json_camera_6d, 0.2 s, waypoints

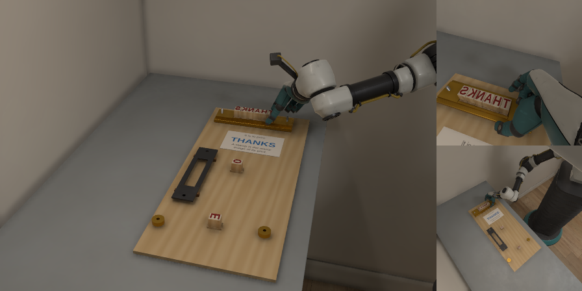R 145 -87 1290, -49 66 57, 27 -51 82, 43, tips 15 7 124, 15 86 125, 6 43 74, -10 40 66, -21 39 60. Base. Camera 654, 1 -85 -53
{"arm": {"position": [0.145, -0.087, 1.290], "rotation": [-0.830, -0.555, -0.065, 0.275, -0.507, 0.817], "gripper": 0.043, "thumb": [0.015, 0.007, 0.124], "index": [0.015, 0.086, 0.125], "middle": [0.006, 0.043, 0.074], "ring": [-0.010, 0.040, 0.066], "little": [-0.021, 0.039, 0.060]}, "base": [0.000, 0.000, 0.000]}

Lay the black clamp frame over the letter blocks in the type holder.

{"arm": {"position": [0.139, -0.095, 1.275], "rotation": [-0.843, -0.528, -0.100, 0.224, -0.514, 0.828], "gripper": 0.043, "thumb": [0.015, 0.007, 0.124], "index": [0.015, 0.086, 0.125], "middle": [0.007, 0.043, 0.074], "ring": [-0.010, 0.040, 0.066], "little": [-0.021, 0.039, 0.060]}, "base": [0.000, 0.000, 0.000]}
